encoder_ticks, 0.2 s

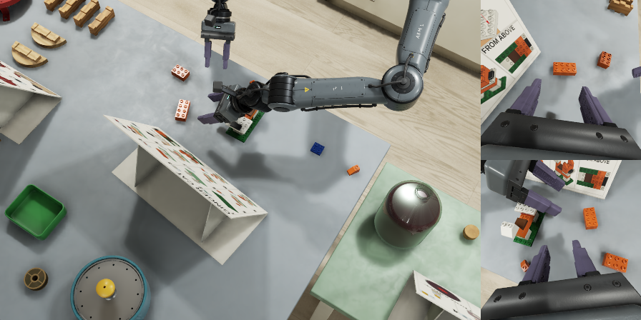R joints 0 50 -15 140 -60 -49 -93, 406 -181 108, 62 31 -72, 45 -89 0, 42. L joints 70 19 -88 84 -38 -2 -112, 536 -121 85, 16 -72 -68, -98 -22 0, 69. Torso joints 490. Camera 1224 421 1484, -38 -24 -89, -54 84 0
2053,2616,1873,3638,1370,1494,994,42,2847,2267,1044,3007,1619,2020,770,69,490

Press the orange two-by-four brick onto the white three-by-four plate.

2035,2644,1890,3637,1379,1586,925,42,2819,2205,1043,2970,1659,1944,802,80,490
